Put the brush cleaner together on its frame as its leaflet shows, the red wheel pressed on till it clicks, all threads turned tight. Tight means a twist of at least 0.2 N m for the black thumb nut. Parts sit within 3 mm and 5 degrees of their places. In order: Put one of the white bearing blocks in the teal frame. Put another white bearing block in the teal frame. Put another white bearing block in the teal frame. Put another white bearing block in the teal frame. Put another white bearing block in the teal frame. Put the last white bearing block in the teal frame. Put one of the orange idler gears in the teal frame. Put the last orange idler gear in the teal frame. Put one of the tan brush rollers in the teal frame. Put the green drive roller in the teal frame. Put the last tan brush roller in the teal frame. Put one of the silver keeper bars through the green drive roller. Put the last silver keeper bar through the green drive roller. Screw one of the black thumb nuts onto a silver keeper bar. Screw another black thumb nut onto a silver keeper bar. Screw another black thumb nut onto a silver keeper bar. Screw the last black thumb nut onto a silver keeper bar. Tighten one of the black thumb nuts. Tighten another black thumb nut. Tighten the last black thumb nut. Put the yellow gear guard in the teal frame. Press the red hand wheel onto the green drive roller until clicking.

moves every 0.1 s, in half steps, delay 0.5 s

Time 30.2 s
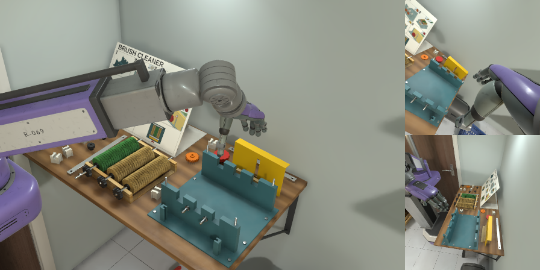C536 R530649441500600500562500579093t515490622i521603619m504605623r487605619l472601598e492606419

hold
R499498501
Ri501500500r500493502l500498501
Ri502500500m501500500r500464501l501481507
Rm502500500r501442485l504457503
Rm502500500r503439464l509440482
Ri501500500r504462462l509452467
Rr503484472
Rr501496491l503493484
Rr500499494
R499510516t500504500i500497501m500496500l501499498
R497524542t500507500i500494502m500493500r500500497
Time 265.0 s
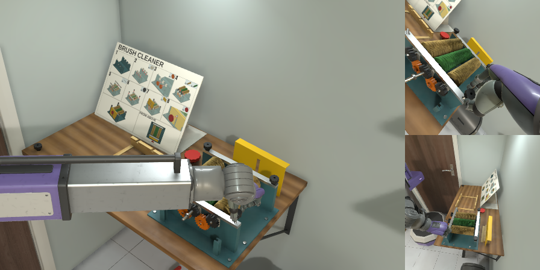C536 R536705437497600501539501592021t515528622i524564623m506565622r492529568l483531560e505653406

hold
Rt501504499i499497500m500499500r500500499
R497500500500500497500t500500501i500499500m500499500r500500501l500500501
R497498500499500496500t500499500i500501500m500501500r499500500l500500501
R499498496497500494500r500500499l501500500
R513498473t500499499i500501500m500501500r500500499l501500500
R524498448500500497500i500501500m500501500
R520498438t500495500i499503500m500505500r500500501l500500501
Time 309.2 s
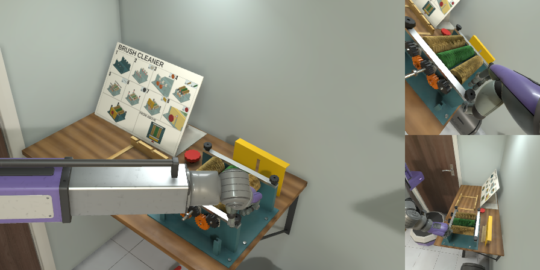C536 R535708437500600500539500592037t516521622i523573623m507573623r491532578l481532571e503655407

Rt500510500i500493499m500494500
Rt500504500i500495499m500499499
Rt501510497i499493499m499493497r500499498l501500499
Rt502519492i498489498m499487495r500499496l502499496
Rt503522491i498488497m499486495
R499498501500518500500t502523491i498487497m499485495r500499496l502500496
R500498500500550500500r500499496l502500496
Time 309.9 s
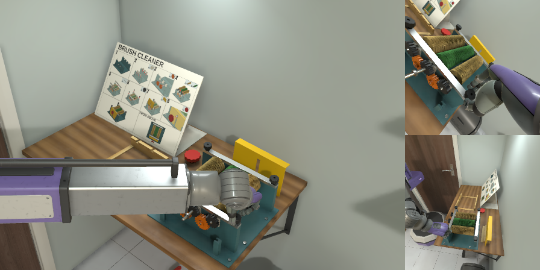C536 R535708437500600500539500592021t515529623i524564623m507566624r491532578l481532571e503655407

R500498500500574500500t502522491m500487495r500499496l501500496
R500500500500584500500i499490497r500499496l501499496
R501498499501568499500t507522491i499492498m499485494r500499496l501499496
R501498496500536497500t510522491m498486494r500499496l501500496
R501498496t512520493i498495499m498486495r500499496
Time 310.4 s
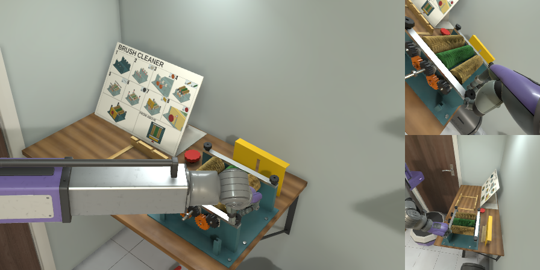C536 R535708437500600500547500588018t515530622i523561623m506564623r491530574l483531566e499655408

Rt512517495i498496499m500488496r500500496
Rt512515495r500500496l500501499
Rt512518494i498495499m500487495
Rt512527489i497489497m498482492r500500497
R500498497500506500500t512530487i497487496m498481491r500500497
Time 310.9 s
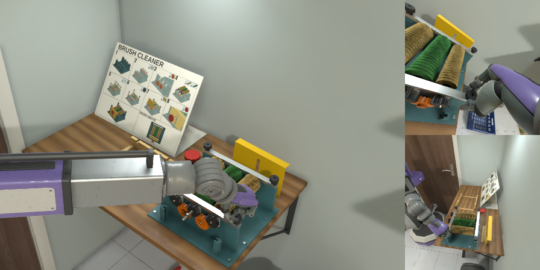C536 R535708438500600501584500555017t509530621i525559622m506566624r492529569l484530559e489656414

R501498496499532501500t513531486m499480491
R501498496499556501500i497486496
R501498496500546500500
Rt514529487i496487496m497481491
R499498496499506499500t515527488i496490497m496483492
R500498494t509522491i497493498m497485494
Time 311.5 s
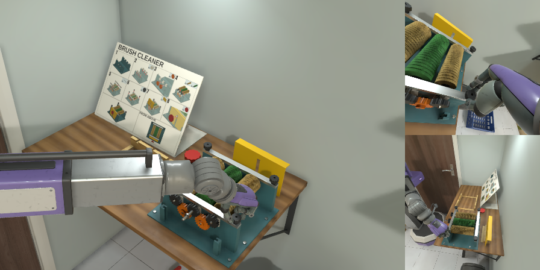C536 R536708437500600500588500548017t511530621i525560622m506565624r492529565l483531557e488655415

Rt506520492i498494498
Rt493513495i499493498m500487495
Rt492507497i499495498m500490495r500500499l500500502
Rt490497501i500503501m500497498r500500503l500501504
Rt491486503i501513501m500506499r499502510l500501511
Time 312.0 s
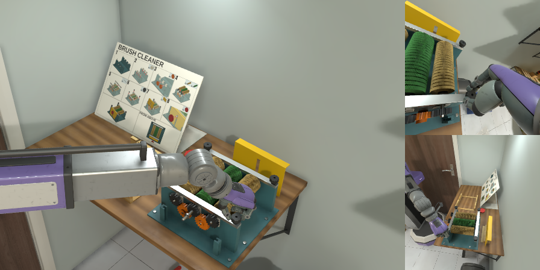C536 R536708438500600500596500529009t525537620i523557622m506564623r492529565l483531557e486655420

Rt490482503i501513501m499508500r499501508l500500509
Rt489481503i500515500m499508500r500501505
Rt490488501i500507499r500501503l500500502
Rt497497500i499502499m500501500r500501503l500501502
Rt500502500i500499500l500501502
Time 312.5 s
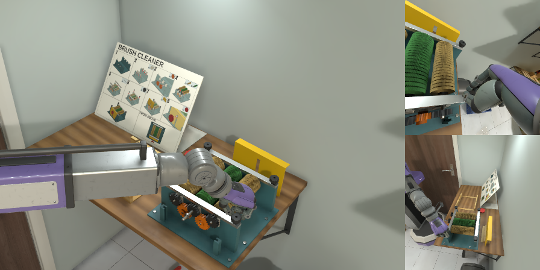C536 R536708438500600500596500529011t526537619i524562623m507566623r492529569l483532561e486655420

Rr500501502l500501504
R499498499
Rl500500502
Rl500500501
hold
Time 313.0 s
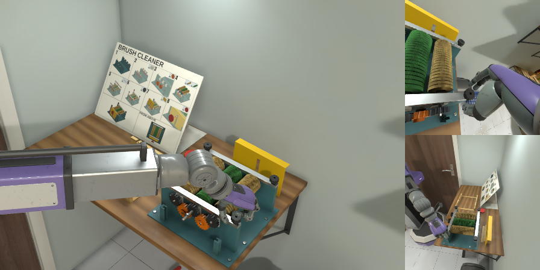C536 R536708437500600500596500529038t514520622i524573623m506573623r491531577l482532567e486655419

hold
R499474499
R494450503500498500500
R470444521500490500500
R443454542500480500500
R421468559500472500500
R409478568501468501500
R402488575501464501500
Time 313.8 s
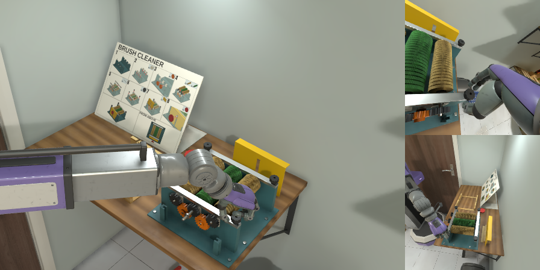C536 R536705437500600500596500529036t515522622i524573623m506573623r492532578l482532570e486651419

R400494575501462501500
R401498573500462500500
R404502573501464501500
R405510572501466501500
R411518569500468503500
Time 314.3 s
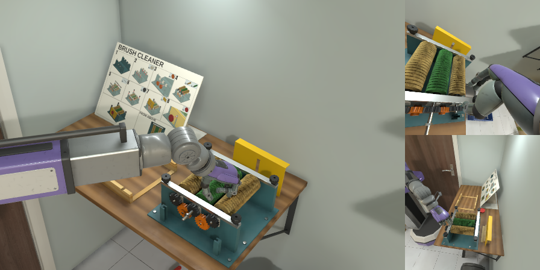C536 R519696450501600500588500548036t515522622i524573623m506573623r492532578l482532570e471645426

R434530549500476503500
R458536531501484501500
R482526513
R493512504
hold
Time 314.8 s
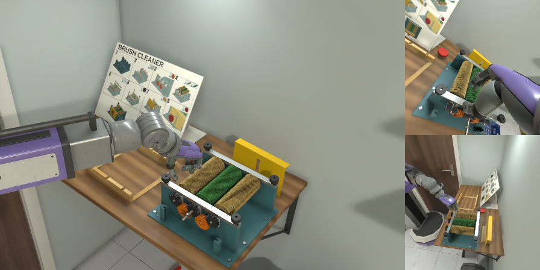C536 R495697468501600500569500572036t515522622i524573623m506573623r492532578l482532570e454646436

hold
hold
R500508500
R500520500
R501526499
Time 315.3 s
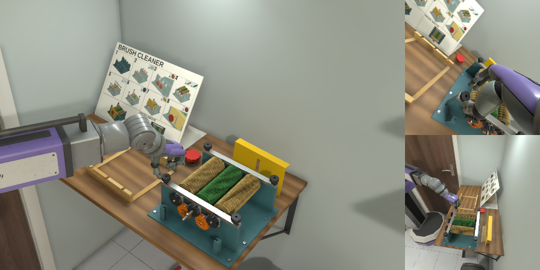C536 R488702474500600500562500579036t515522622i524573623m506573623r492532578l482532570e451651438

R501524499
R500514500
hold
R499500499
hold
hold
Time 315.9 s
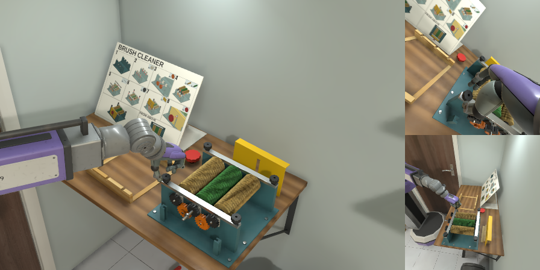C536 R488706474500600500562500579036t515522622i524573623m506573623r492532578l482532570e452654438

Rt500504500i500495500m500496500
Rt500507500i500492500m500493500
Rt500510500i500489499m500490500
Rt500511500i500493500m500490500
Rt500499500i500495499m500495500
Rt501509497i499496499m500496498r500500499
Rt503526488i497487496m499488493r500499496l501499497
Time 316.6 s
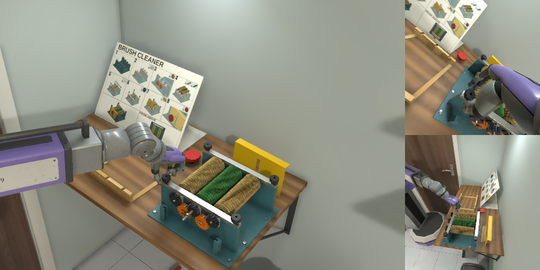C536 R488708474500600500562500579032t515524622i524570623m506571623r492532578l482532570e452655438

Rt506540478i496480493m499481489l501499496
R501498499500514500500t506542475i497478492m499479489r500499496l502499496
R501498499500540500500i497476492r500499496l502499496
R503498500500546500500t505541476r500499496l501500496
R501498501501528499500i494478492r500499496l501499496
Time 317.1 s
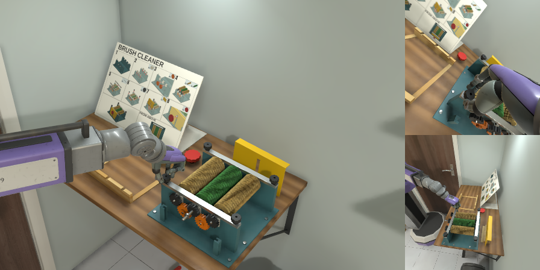C536 R488708474500600500562500579020t515528622i524563623m506564623r492532578l482532570e452655438

R503498500500510500500t508538479i493480493m502482491r500499496l501499496
Rt509535482i493485495m502484493r500499496l501500496
Rt508528487i494489496m503487494r500499496
R503498497500504500500t509527488r500499496
R503498497500520500500m502487494r500500496l500501499
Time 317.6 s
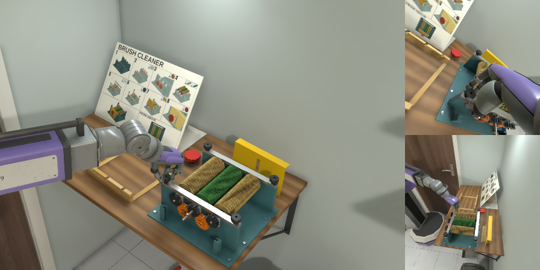C536 R488708474500600500577500563015t512531621i527560622m503562622r492530572l484531563e447655441

R501498499500534500500t508529487i496485496r500500496
R501498499499530499500t508531485i496484495m499485493l500500499
Rt510532484i496483494m499484493r500500497
Ri497484495
Rt512531485
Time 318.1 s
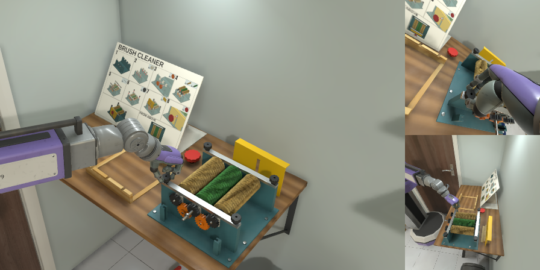C536 R488708474500600500580500560017t513530622i525562623m506563622r492528567l484531558e446655442

Rt513532485
R501498499500510500500
R501498499500530500500
R501498499500534500500
R501498499500522500500t515532485
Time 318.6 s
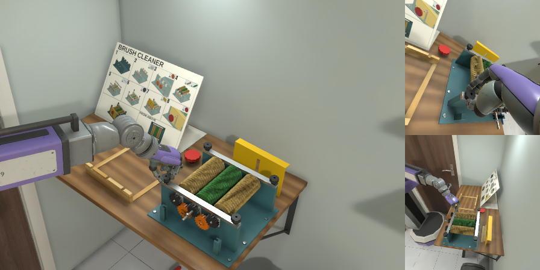C536 R488708474500600500588500547017t510530621i525561623m507564623r492528565l484531556e444655444

hold
hold
Rt518532484
R501498496500506500500
R501498496500524500500t519532484
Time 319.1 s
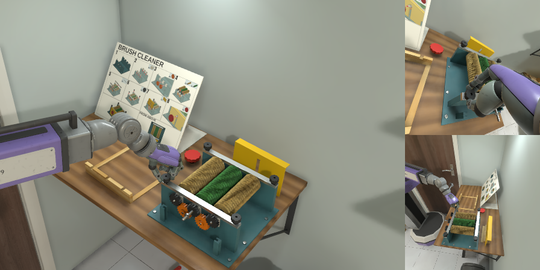C536 R488708475500600500595500532017t508530621i525560622m507564623r492528565l483531556e442655447

R500498497500542500500
R500498497500536500500
Rt519531484
hold
R501498499t519530485m498484493
Ri496482494m498487494
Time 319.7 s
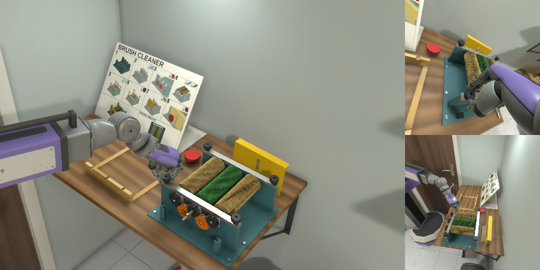C536 R488708475500600500597500522017t509530621i525561622m507564623r492528565l483531556e441655450

R500498503499514501500t516529486m499489495
R500500503499536501500
R500500503500554500500
R499498504500562500500t517531485i495482494
R499498504500550500500
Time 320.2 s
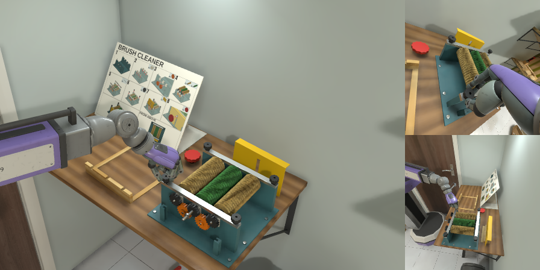C536 R488708474500600500599500511017t512530622i525562623m506561622r492528565l483531556e441655451

R501498501500528500500t514532484i495481494m500487494
Rt505529486m500483492
Rt490516492i498487496m500485493
Rt490509497i498485495m499485494
R490498499t493507498i499486495l500500501
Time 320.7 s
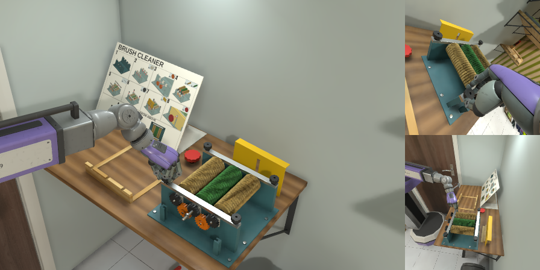C536 R488708474500600500597500476017t518530622i525562623m506563623r492528565l483531556e441655461

Rt492499502i499492498m499492497r499501502l500501504
Rt490483506i500505500m499504499r500500503l500500505
Rt488471508i501514501m500513500r499501508l500500511
Rt487467509i501515501m500514501l499501511
Rt485463509i501510500r500501505
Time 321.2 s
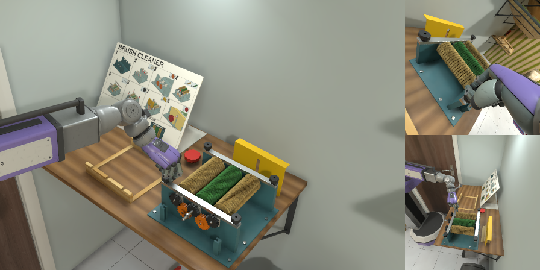C536 R489708474501600500595499469000t530552614i523558622m507559622r492528565l483531556e442655462

Rt483463507m500503500r500501503
Rt482473502r500501503
R500496497t496500500m500499500l500501502
R500474500t502511500
R503452503500494500500t505513500
R520444525500476500500l501500501
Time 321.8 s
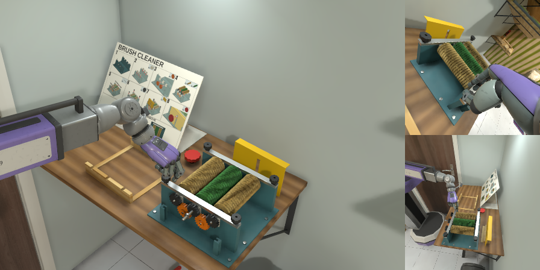C536 R488707474500600500595500469035t520523622i524573624m506574623r492530575l482531568e442655463

R538452547500456500500
R554468565500442500500
R558478572500436500500
R559488574501432499500
R557492571503432500500
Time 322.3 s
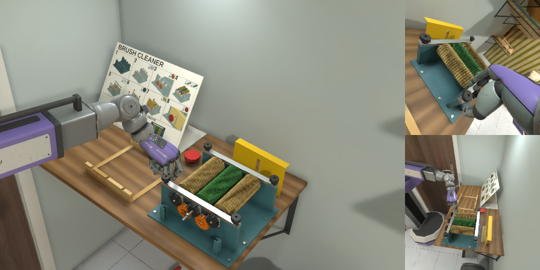C536 R488702475500600500596500472038t514520622i524573623m506573623r492531578l481532570e443649463

R557498571503432500500
R557502574503432500500
R558508575503434500500
R557514574503438500500
R542528557503450500500
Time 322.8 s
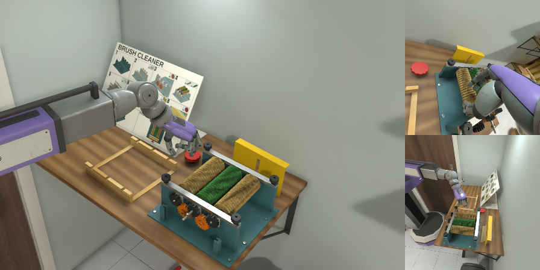C536 R502696492500600499597501523036t514521622i524573623m506573623r492531578l482532570e458645467

R527538538504464499500
R514528517
R504510504501494499500
R499500499
hold
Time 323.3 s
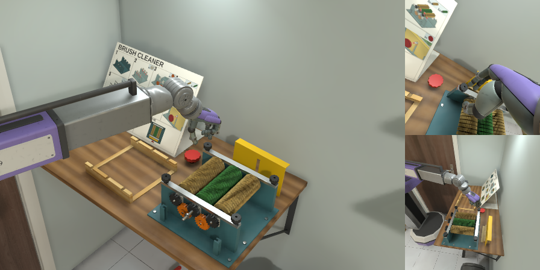C536 R516698510499600499570501571036t514521622i524573623m506573623r492531578l482532570e480647474

hold
R499508499
R499520499
R499526499501500501500
R499524499
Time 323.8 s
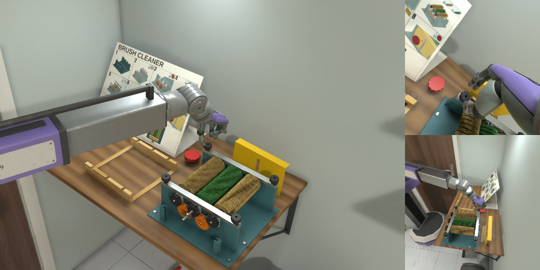C536 R519702514500600500561500579036t514521622i524573623m506573623r492531578l482532570e484651475

R497514497
hold
R499498499
hold
hold
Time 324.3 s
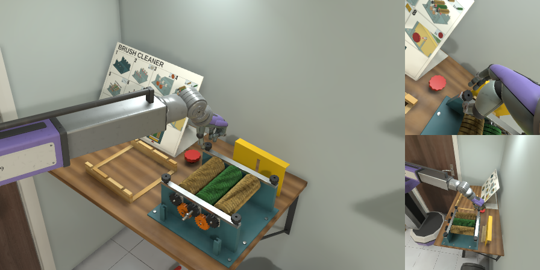C536 R519707514500600500561500579036t514521622i524573623m506573623r492531578l482532570e484655475

Rt501503500i500497500m500497500
Rt501507500i500493500m500493500
Rt500510500i500490500m500490500
Rt500511500i500489499m500489500
Rt500504498i499498499m500499499
Rt502518493i498494498m499493496r500499497l501500498
Rt504532484i497487496m499486492r500499496l502499496
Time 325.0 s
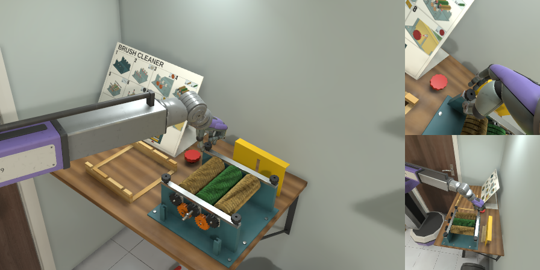C536 R518708514500600500561500579033t515523622i524572623m506571623r492531578l482532570e484656475

Rt504533483i498485495m499484492r500499496
R501496499500516500500t505533483i498484495m499484492r500499496l502499496
R501496499500544500500t506536481i498482494m499482491r500499496l501499496
R503496497500566500500t507538478i497481493m499480490r500499496l501499496
R503496497500576500500m500480490r500499496l501500496
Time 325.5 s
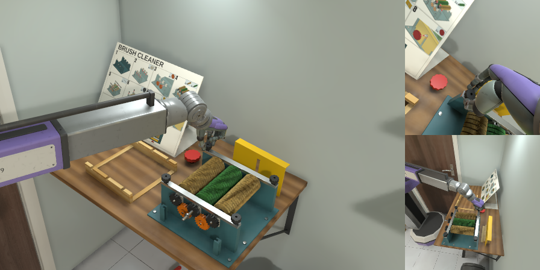C536 R518708514500600500561500579019t515529622i523564622m506565622r492531577l482532569e484656475

R503496497499578499500t511538478r500499496l501500497
R504496496499576499500r500499496l501500497
R501496496499576499500r500499496
R501496496499578499500
R500496494499562499500t517538478r500500497l500501499
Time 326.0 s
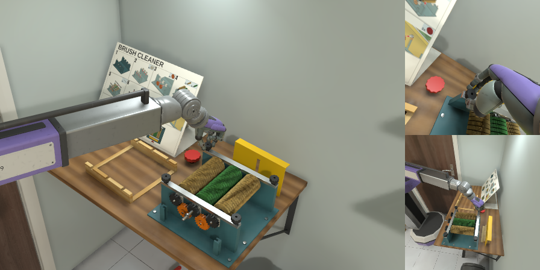C536 R518708514499600500583501556016t511531621i524562622m502563621r492529571l483530562e477656481

R501496493499534499500t520537478m498478489l500501499
hold
R499496499t520537478m496481491r500501498
hold
Rt516529487i497486496m496485493
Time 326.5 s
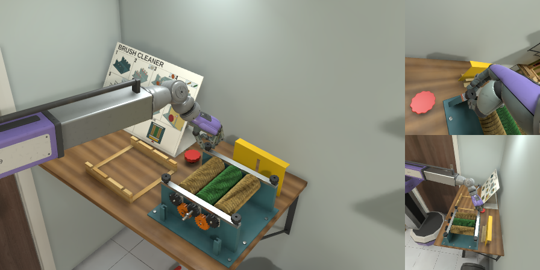C536 R519708514500600501600500495015t504533620i524560622m508565622r492528567l484530558e472656495

Rt506510497i499495498m504497498r500499500
Rt499499500i500499500m507504501
Rt499499500i500499500m504503501
Rt500499500i499500500m501502500
Ri500501500m501501500
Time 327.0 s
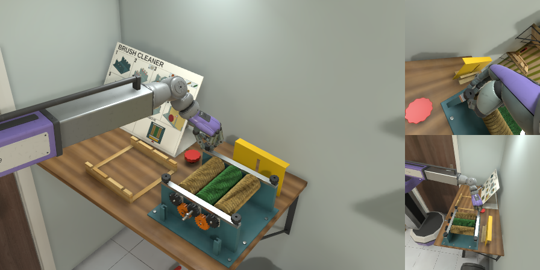C536 R519708513501600500599499486013t507533620i524563622m504559621r492529565l483531557e472656496

Rt501498499i500503499m502503499
Rt504492500i500508500m501508500r500500503l500500503
Rt508490500i500510500m500510500r499502506l499500505
Rt507494501m497507501r499502507l500499507
R500494497t505498501i499503501m498502501r499501505l500501508
